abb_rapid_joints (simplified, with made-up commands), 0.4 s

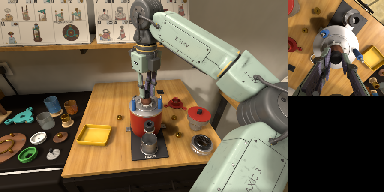R joints 56 112 -64 96 -63 111 12, 672 -17 195, 0 0 -100, -62 78 0, 23. Torso joints 619. Base. Head -1 35. Camera 244 -1 476, 82 -2 -57, -2 -100 0
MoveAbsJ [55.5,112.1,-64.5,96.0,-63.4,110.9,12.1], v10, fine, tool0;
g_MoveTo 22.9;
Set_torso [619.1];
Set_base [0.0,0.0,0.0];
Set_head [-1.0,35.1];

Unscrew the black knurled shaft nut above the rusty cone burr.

MoveAbsJ [55.2,111.1,-63.8,96.1,-64.2,111.9,-44.1], v10, fine, tool0;
g_MoveTo 14.1;
Set_torso [620.1];
Set_head [-1.1,35.0];
